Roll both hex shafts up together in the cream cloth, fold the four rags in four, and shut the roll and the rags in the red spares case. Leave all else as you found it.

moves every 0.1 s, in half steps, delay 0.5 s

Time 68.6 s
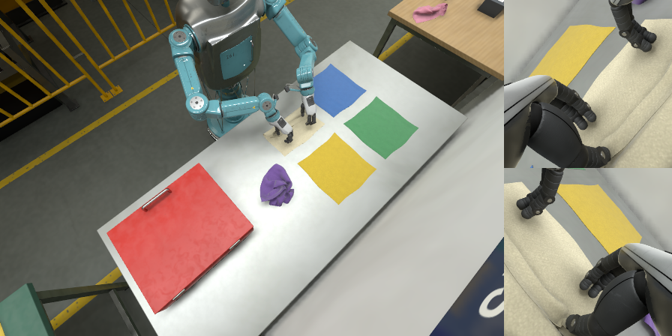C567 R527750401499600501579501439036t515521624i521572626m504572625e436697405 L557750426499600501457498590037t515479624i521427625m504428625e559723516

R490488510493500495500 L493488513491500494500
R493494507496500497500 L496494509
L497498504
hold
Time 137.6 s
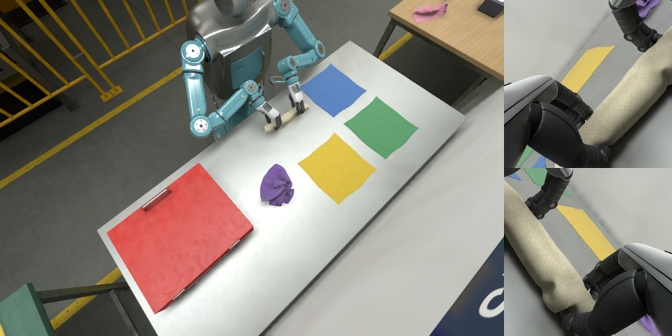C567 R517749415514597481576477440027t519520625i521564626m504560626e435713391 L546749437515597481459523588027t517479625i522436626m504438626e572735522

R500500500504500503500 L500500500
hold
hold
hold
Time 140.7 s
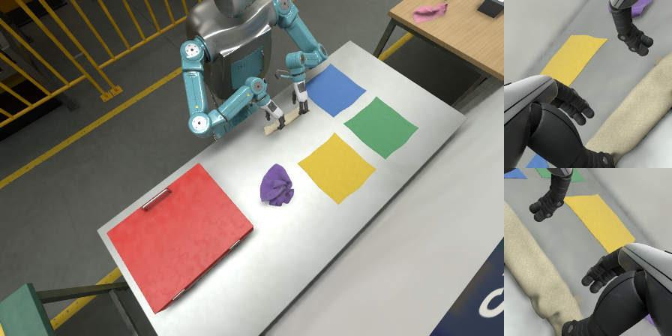C567 R517740415500600500578500438053t515513625i521581626m504581626e439705388 L546740437500600500457500590052t515487625i521420626m504420625e573730510

B516503500
B531506500
B544508500
B551509500
B550509500
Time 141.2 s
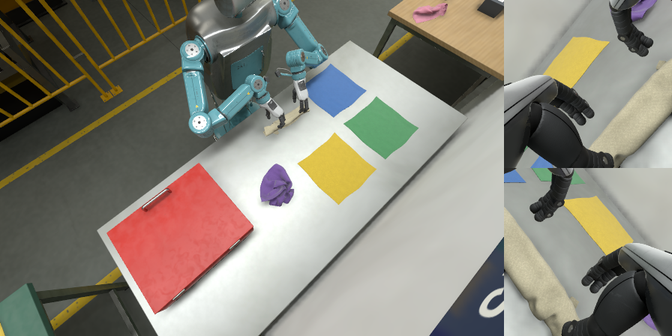C567 R517738415500600500578500438053t515513625i521581626m504581626e440703387 L546738437500600500457500590052t515487625i521420626m504420625e574729508

B541507500
B527505500
B511502500
hold
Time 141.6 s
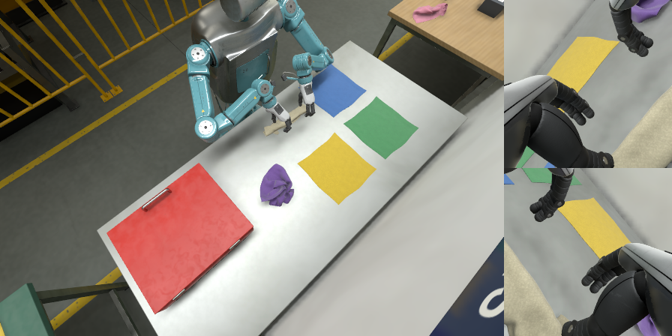C567 R526738408500600500578500438053t515513625i521580626m504581626e449703379 L555738429500600500457500590052t515487625i521420626m504420625e583729501

hold
hold
hold
hold
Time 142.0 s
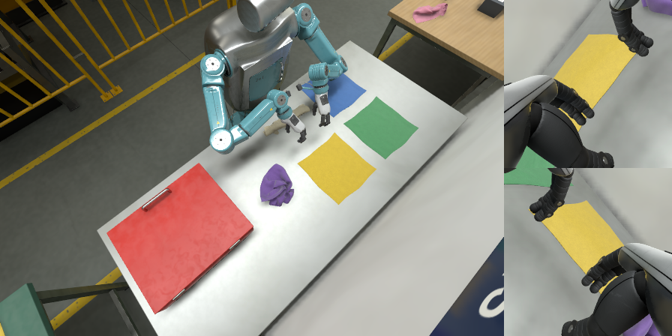C567 R540739395499600500578501438053t515513625i521581626m504581626e462703367 L570739417499600500457500590052t515487625i521420626m504420625e597729488

hold
R512498482t500499500i500502500m500502500 L513498484500498500500t500502500i500498500m500498500
R526496460500502500500 L529496465500496500500
R540494443 L543494447500494500500
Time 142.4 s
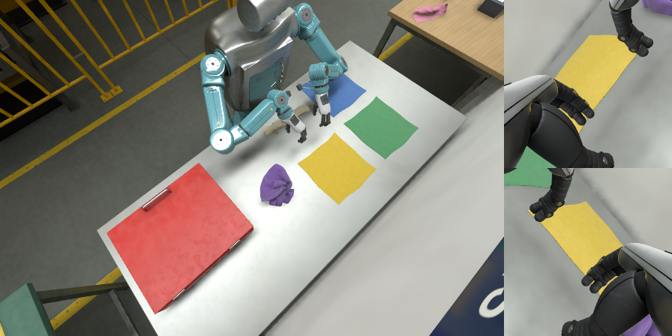C567 R540738395500600500578500438053t515513625i521580626m504581626e462703367 L569738417500600500457500590052t515487625i521420626m504420625e597729488

R548492434500504500500t500499500 L549494438500494500500
R551492427500504500500 L554492435500494500500
R552492425500504500500e521480498 L554490433500492500500
R551490427 L554492433500492500500
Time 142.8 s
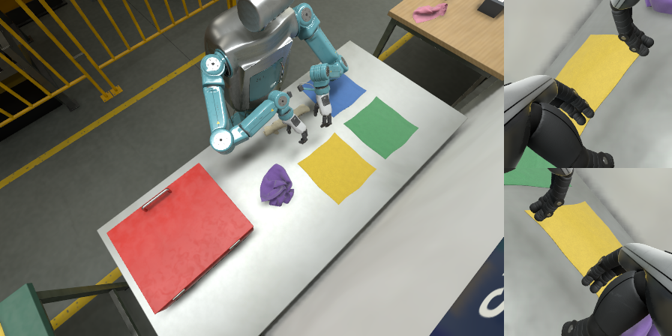C567 R542738393500600500578500438054t515512625i521581626m504581626e462703367 L571738415500600500456500590054t515487625i521419626m504419625e597729488

R551490427500504498500 L554492433500492500500
R551496427 L556496436500492500500
R553500427 L556500436498494498500
R553506429498502500500 L554506433
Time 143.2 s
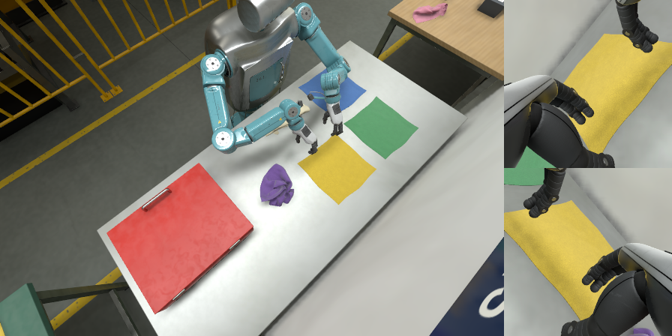C567 R552737378499600501577501436056t515512625i521582626m504582626e465701367 L582737402499600501452499588056t515488624i521418626m504418625e597725482

R550512432 L551510437
R539512445 L542512451
R526510462 L527510467498500500500
R514504482 L511504484
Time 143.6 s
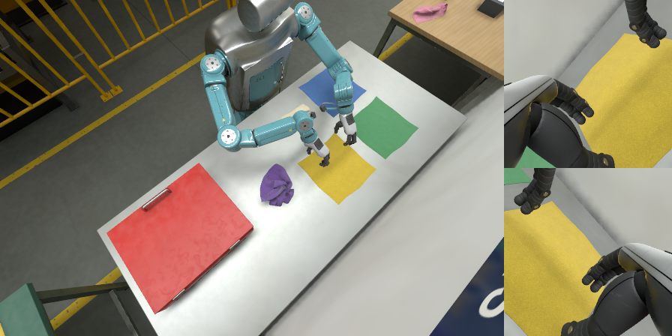C567 R562735363499600501575502434056t515512625i521582626m504582626e471698367 L593735388499600502447498585056t515488624i521418626m504418625e596719474

L505500495
L502500500
hold
hold
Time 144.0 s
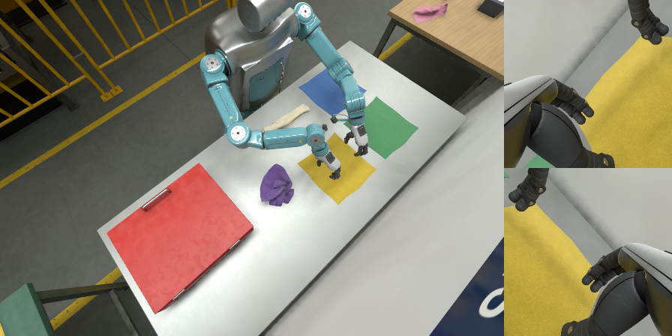C567 R572737350498600501575502433056t515512625i521582626m504582626e481697370 L603737377499600501447499585056t515488624i521418626m504418625e594713466

hold
hold
hold
R498500502
hold
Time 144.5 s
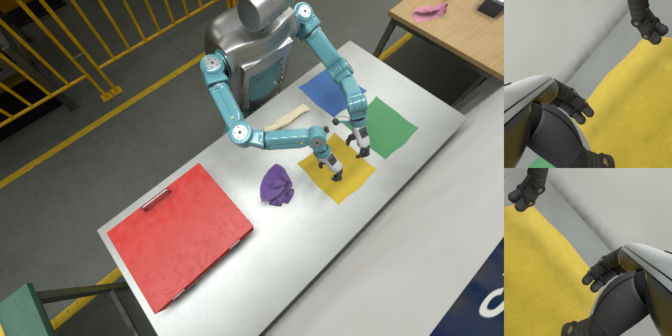C567 R573738349499600501575501433056t515512625i521582626m504582626e482697371 L604738375500600501447499585056t515488624i521418626m504418625e594712465

R500500500
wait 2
R496506497500502500500 L502506500500496500500
R493514495500506500500 L505514503500494500500
R492524490500510500500 L507524504500490500500
R490526488500512500500e494506499 L509526506500488500500
R488528487500512500500 L509528506500488500500
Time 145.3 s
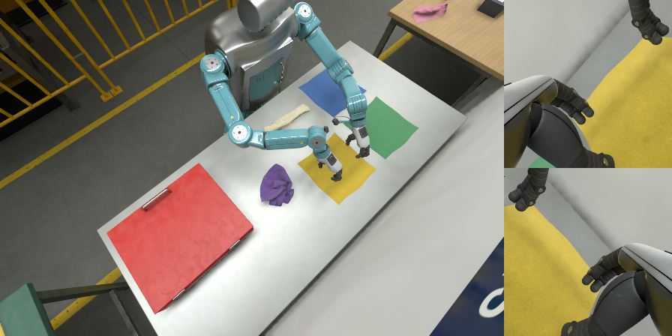C567 R573738349499600501575501433056t515512625i521582626m504582626e482697371 L604738375500600501447499585056t515488624i521418626m504418625e594712465

R488528487500512500500 L511528506500488500500e501506506
R491530492500510500500 L507530504500490500500
R493528495500506500500 L505530503500494500500
R496532497 L502532502500496500500
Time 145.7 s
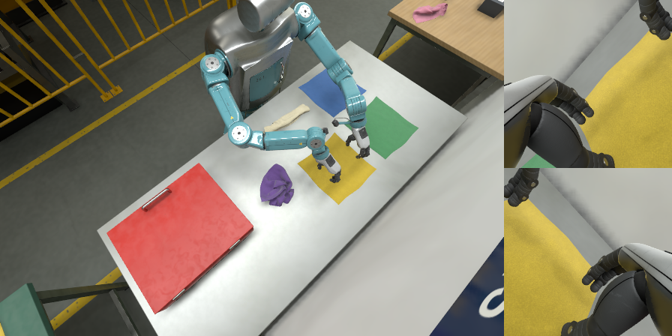C567 R572740348499600501572501430056t515512625i521582626m504582626e481698371 L605740376500600501443499582056t515488624i521418626m504418625e593713466

R498532498500502500500 L502530500
R500524500 L500522500
R500516500 L500514500
L500508500
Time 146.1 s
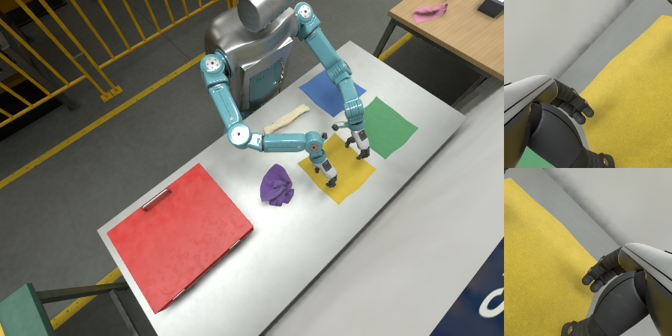C567 R569746345499600501566501425056t515512625i521582626m504582626e480700371 L607746377499600501436499577056t515488624i521418626m504418625e593715467

hold
hold
Rt500505500i500496500m500495500 Lt500495500i500504500m500505500
hold
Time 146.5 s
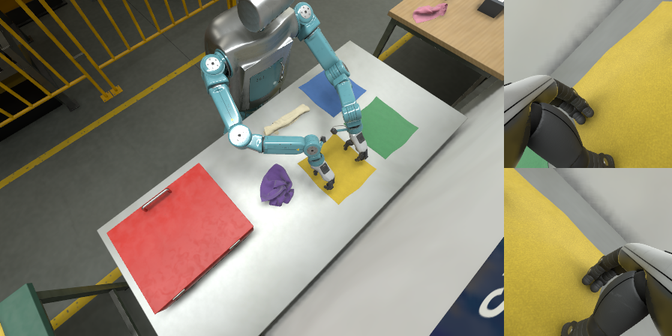C567 R569752345499600501565501424056t515512625i521582626m504582626e480703372 L607752377499600501435499576056t515488624i521418626m504418625e592718468

Rt500505500i500495500m500495500 Lt500495500i500505500m500505500
Rt500504500i500494500m500495500 Lt500496500i500506500m500505500
Rt500504500i500494500m500495500 Lt500496500i500506500m500505500
Rt500504500i500494500m500495500 Lt500496500i500507500m500505500
Rt500504500i500493500m500495500 Lt500496500i500507500m500505500
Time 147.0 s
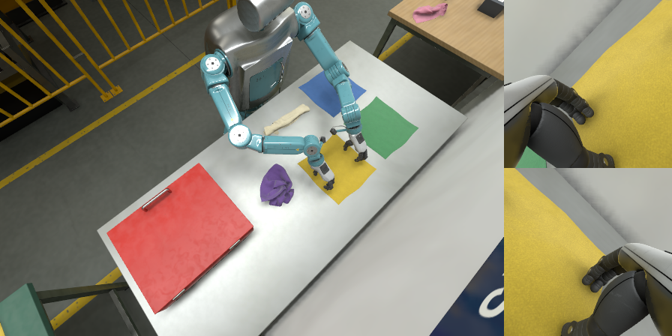C567 R569753345500600500564500424054t515512625i521582626m504581625e480703372 L607753377500600500435500576054t515488625i521418626m504419625e592718468

Rt500505500i500493500m500495500 Lt500496500i500507500m500505500
Rt500505499i500493499m500495500 Lt500495500i500507500m500505500
Rt500505499i500493499m500495500 Lt500495500i500507500m500505500
Rt500505500i500494500m500495500 Lt500495500i500507500m500505500
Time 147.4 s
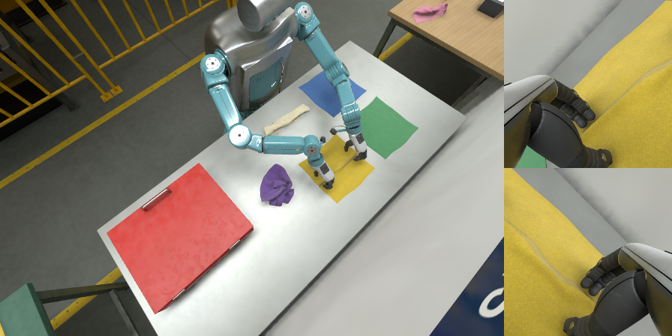C567 R569753345500600500565500424042t515518625i521575626m504575625e480703372 L607753377500600500435500576042t515482625i521425626m504426625e592718468

Rm500496500 Lt500495500i500507500m500505500
Rt500503500i500496500m500496500 Lt500494500i500507500m500505500
Rt500505500i500495500m500496500 Lt500494499i500507499m500505500
Ri500495500m500496500 Lt500494499i500508499m500505500
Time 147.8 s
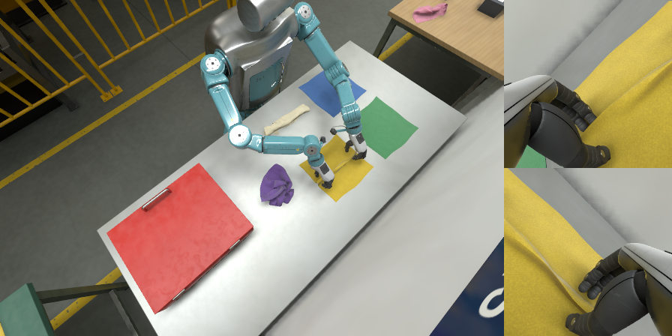C567 R569753345500600500565500424030t515523625i521567626m504568625e480703372 L607753377500600500435500576030t515477625i521433626m504432625e592718468

Rt500505500i500495500m500496500 Lt500494500i500507499m500505500
Rt500505500i500495500m500496500 Li500506500m500505500
Rt500505500i500495500m500496500 Lt500496500i500505499m500505500
Rt499505500i500495500m500496500 Lt500495500i500505499m500505500
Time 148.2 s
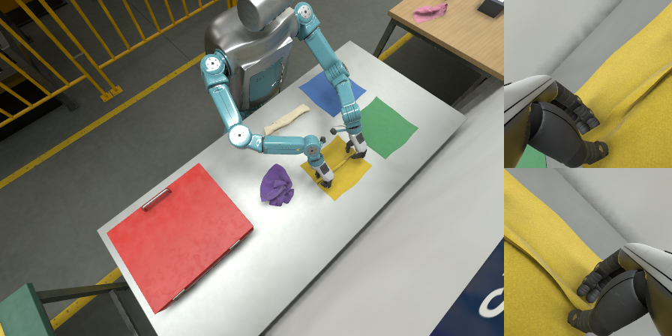C567 R569753345500600500565501424019t515527624i521561625m504563625e480703372 L607753377500600500435500576018t515472625i521440626m504438625e592718468

Rt499505500i500494499m500496500 Lt500494500m500505500
Rt500505500i500495499m500496501 Lt500493500m500505500
Rt500506500m500496501 Lt500496499i500502500m500501500
Rt500502500m500495500 Lt501484494i499510496m500505497
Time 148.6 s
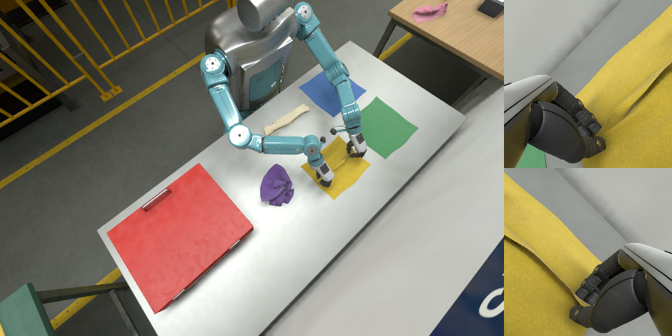C567 R569753345500600501565501424008t516533624i521555626m504557625e480703372 L607753377500600500435500576004t516466625i521448626m504444625e592718468

Rt500508498i499494498m500498499 Lt502473489i498518492m501509495
Rt502520493i498487495m500494497 Lt503465484i497522489m501512494
Rt503531487i497480491m501491495 Lm501511494
Rt504534484i498477489m501490494 Li498521489
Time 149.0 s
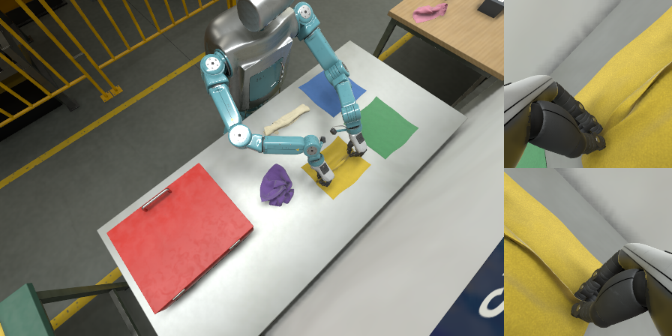C567 R569753345500600501565501424000t515537625i521551626m504553625e480703372 L607752377500600500435500576000t516464626i521450626m504449626e592718468

hold
hold
Ri497478489
hold
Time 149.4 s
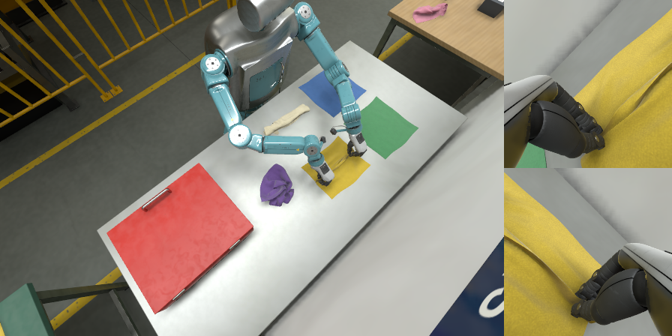C567 R569752345500600501565501424000t515537625i521550626m504550625e480703372 L607753377499600500435499576000t515463625i520452625m504451625e592718468

hold
hold
hold
hold
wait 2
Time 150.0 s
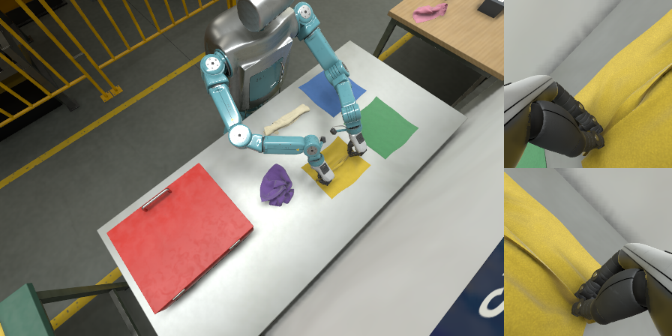C567 R569752345500600501565501424000t515538625i522550625m507549625e480703372 L607753377500600500435499576000t515462625i521451625m503452625e592718468

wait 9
R500502500 L502500500
R500496498 L502496500
R500488498 L500488500
R498480500 L500480500
R498474502 L500474500m502507496
R500472500 L500472500
R502470498 L500470500
R500470500 L500470500
R500480502 L500482500
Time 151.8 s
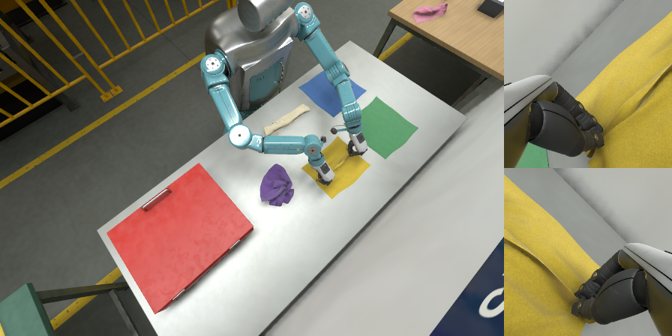C567 R569751345499600501565501424000t515538625i522550625m507549625e480703372 L607751377499600501435499576000t515461625i521450625m503453624e592718468

L500494500
hold
hold
R504482493495500495500 L505482495495500495500
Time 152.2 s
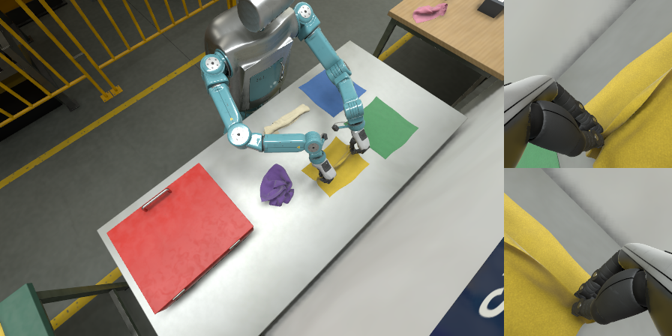C567 R569745345499600501565501424000t515538625i522550625m507549625e480700371 L607745377500600500435499576000t515461625i521450625m504453624e593715467

R507464487489500492500 L512464492489500492500
R511454484486500489500 L515454487486500489500
R514456482486500487500e495482493 L516454483486500487500
R516458479486500487500 L516456479486500487500
R517460477486500487500 L516460479486500487500
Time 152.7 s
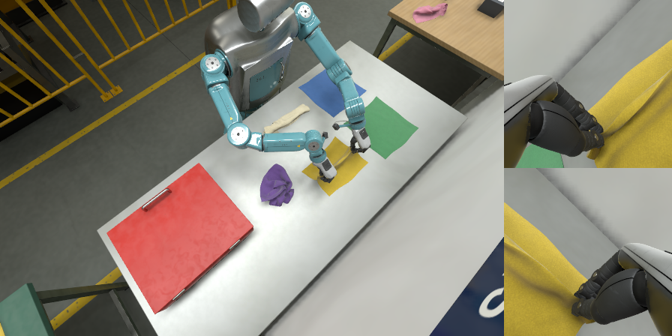C567 R569743345499600501565501424000t515538625i522550625m507549625e480699371 L607743377499600501435499576000t515461625i521450625m505453624e593714466

R518466479486500489500 L518466479486500489500
R518474481487500491500 L516474481487500491500
R513482484489500492500 L513482484489500492500
R511488486493500493500 L511488488493500493500
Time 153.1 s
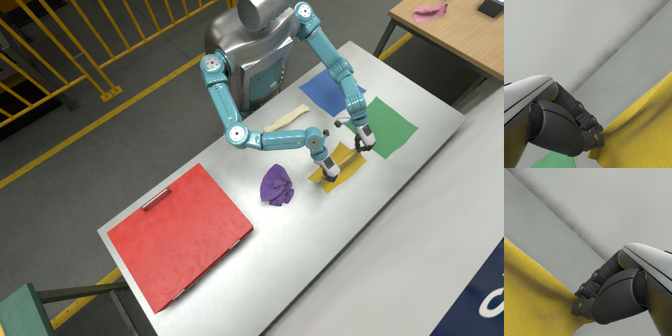C567 R571735342507599492564489424000t515538625i522549625m507549625e479696370 L610735374507599492435511576000t515461625i521450625m505453624e594713466

R505494493497500495500 L505496493
hold
R500500500498500500500 L500500500498500500500
hold
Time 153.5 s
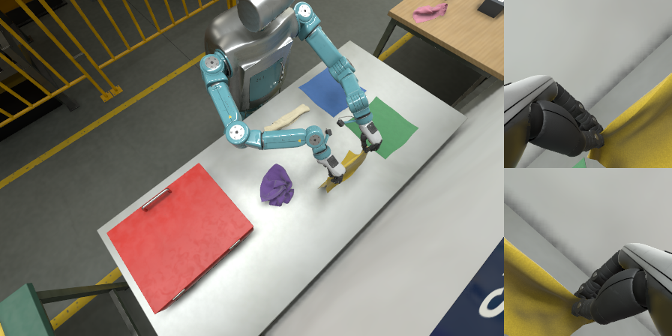C567 R575727337514597483563477426000t515538625i522549625m507549625e480694370 L614727370515597483437523574000t515461625i521450625m505453624e595710465

L502500500
hold
hold
hold
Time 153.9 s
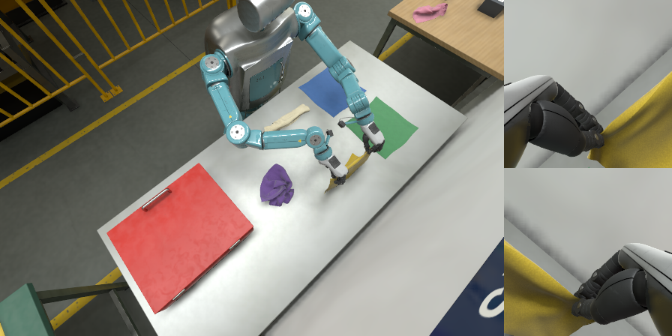C567 R577726335518596479562473427000t515538625i522549625m507549625e480694370 L616726368518596480438527573000t515461625i521450625m505453624e595710465

hold
hold
hold
hold
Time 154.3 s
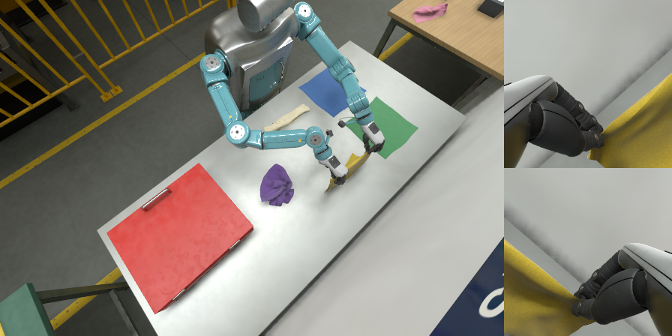C567 R577726335518596479562472427000t515538625i522549625m507549625e480695370 L616726368518596479438528573000t515461625i521450625m505453624e595710465

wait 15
R505494493502500500500 L505494493
R511488486504500503500 L511488486502500502500
R516482479504500503500 L516482481504500503500
R521480478504500503500 L521480478505500503500
R524480472 L524480472
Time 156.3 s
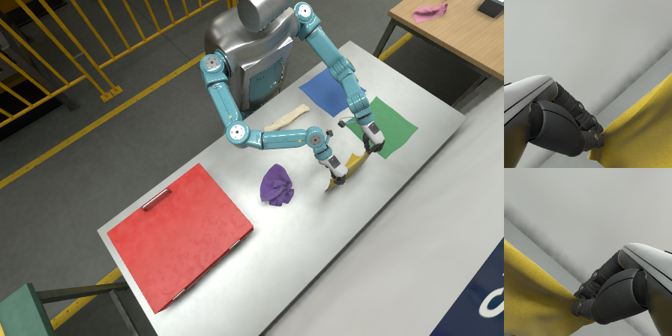C567 R577726335518596479562472427000t515538625i522549625m507549625e480695370 L616726368518596479438528573000t515461625i521450625m505453624e595710465

R524486472 L524486472
R519492477 L519492477
R511494484 L513494484
R505496493
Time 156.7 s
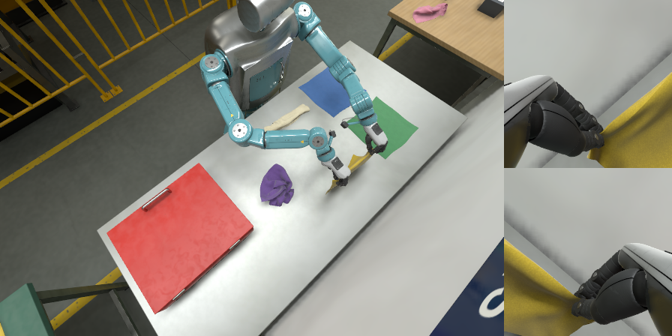C567 R579724332516597481563475426000t515538625i522549625m507549625e483692371 L618724365517597481437526573000t515461625i521450625m505453624e594707462

hold
L500500500
hold
hold
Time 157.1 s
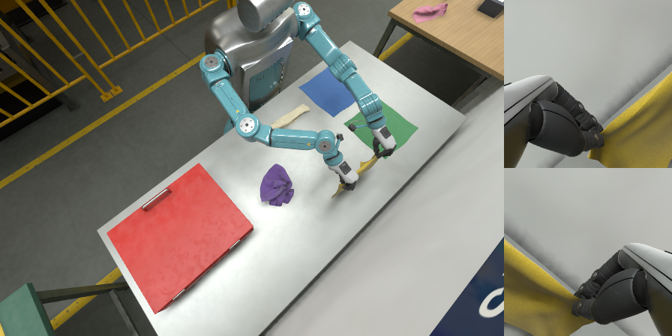C567 R584721327516597482563476426000t515538625i522549625m507549625e491689374 L622721360516597482437524574000t515461625i521450625m505453624e591699457

hold
hold
hold
hold
